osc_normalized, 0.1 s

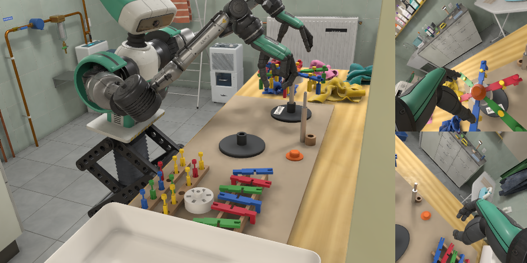R 614 -167 289, 0 -1 -100, 98 22 0, 30, tips 15 23 125, 24 68 126, 6 69 125, -10 40 66, -21 39 60. L 562 274 267, 0 0 -100, -99 -17 0, 96, tips 15 12 123, 21 -106 124, 4 -106 125, -13 -107 122, -28 -104 102. Base. Camera 851 -1135 640, -40 80 -44, 91 42 -7

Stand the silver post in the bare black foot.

[0.030, 0.142, -0.025, -0.007, -0.001, 0.007, 0.42, 0.000, -0.007, 0.003, 0.000, 0.010, -0.001, 0.000, 0.000, 0.000, 0.000, 0.000, 0.000, 0.000, 0.000, 0.000, 0.002, 0.000, 0.001, -0.003, 0.003, 0.006, -1.00, 0.000, 0.000, 0.000, 0.000, 0.000, 0.000, 0.000, 0.000, 0.000, 0.000, 0.000, 0.000, 0.000, 0.000, 0.000, 0.000, 0.000, 0.000]
